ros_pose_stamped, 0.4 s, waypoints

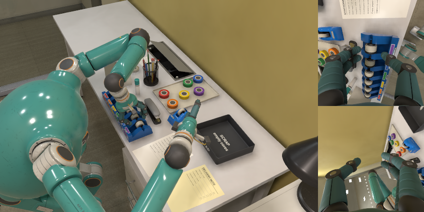R 570 -107 278, 40 91 -12, -28 0 -96, 47, tips 0 -33 146, 12 32 147, -12 32 147. L 367 63 90, 30 12 -95, -87 -36 -32, 46, tips 0 32 145, 12 -31 147, -12 -31 147. Base. Camera 370 -838 985, 8 73 -68, 99 -11 0
right_pose: {position: {x: 0.5696, y: -0.1071, z: 0.2777}, orientation: {x: -0.707, y: 0.245, z: -0.052, w: 0.662}}
right_gripper: {position: 0.0471}
right_thumb: {thumb_x: 0.0000, thumb_y: -0.0327, thumb_z: 0.1456}
right_index: {index_x: 0.0115, index_y: 0.0315, index_z: 0.1466}
right_middle: {middle_x: -0.0115, middle_y: 0.0315, middle_z: 0.1466}
left_pose: {position: {x: 0.3669, y: 0.0627, z: 0.0896}, orientation: {x: -0.820, y: 0.549, z: -0.092, w: 0.135}}
left_gripper: {position: 0.0462}
left_thumb: {thumb_x: 0.0000, thumb_y: 0.0325, thumb_z: 0.1454}
left_index: {index_x: 0.0115, index_y: -0.0309, index_z: 0.1468}
left_middle: {middle_x: -0.0115, middle_y: -0.0309, middle_z: 0.1468}
base: {forward: 0.0000, left: 0.0000, turn_left: 0.000}

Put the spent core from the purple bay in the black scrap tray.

right_pose: {position: {x: 0.5506, y: -0.0364, z: 0.3038}, orientation: {x: -0.813, y: 0.034, z: 0.007, w: 0.581}}
right_gripper: {position: 0.0476}
right_index: {index_x: 0.0115, index_y: 0.0319, index_z: 0.1467}
right_middle: {middle_x: -0.0115, middle_y: 0.0319, middle_z: 0.1467}
left_pose: {position: {x: 0.3671, y: 0.0628, z: 0.0900}, orientation: {x: -0.820, y: 0.549, z: -0.093, w: 0.134}}
left_gripper: {position: 0.0467}
left_thumb: {thumb_x: 0.0000, thumb_y: 0.0332, thumb_z: 0.1459}
left_index: {index_x: 0.0115, index_y: -0.0313, index_z: 0.1468}
left_middle: {middle_x: -0.0115, middle_y: -0.0313, middle_z: 0.1468}
